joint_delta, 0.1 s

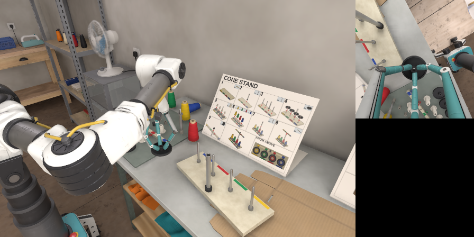R joints 101 81 -84 105 -86 100 86, 444 -404 134, 0 0 -100, -49 87 0, 14, tips 0 -15 198, 10 6 198, -11 6 198. Torso joints 284. Base. Camera 73 -961 630, 55 67 -50, 75 -66 -6

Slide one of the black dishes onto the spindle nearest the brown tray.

R523507527413489554406486t500508497i491493497m510494496 B500500500
